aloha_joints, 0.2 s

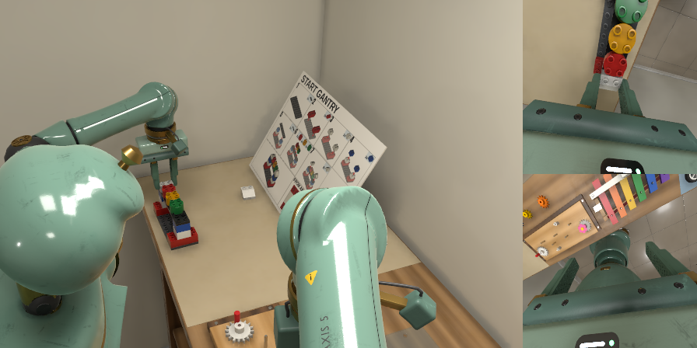R joints 138 27 -84 105 -99 126 -141, 403 -84 319, 0 0 -100, 0 -100 0, 110. L joints 116 124 -92 96 127 -123 -58, 197 676 90, -1 -1 -100, -96 -30 1, 30. Torso joints 213. Base. Camera 304 -441 821, 9 84 -54, 99 -10 1
[2.023, 2.160, -1.606, 1.672, 2.215, -2.143, -1.021, 0.28, 2.409, 0.473, -1.475, 1.837, -1.728, 2.200, -2.467, 1.00, 0.213, 0.000, 0.000, 0.000]

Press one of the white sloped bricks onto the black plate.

[2.031, 2.164, -1.611, 1.673, 2.212, -2.136, -1.028, 0.39, 2.409, 0.474, -1.475, 1.837, -1.728, 2.200, -2.467, 1.00, 0.213, 0.000, 0.000, 0.000]
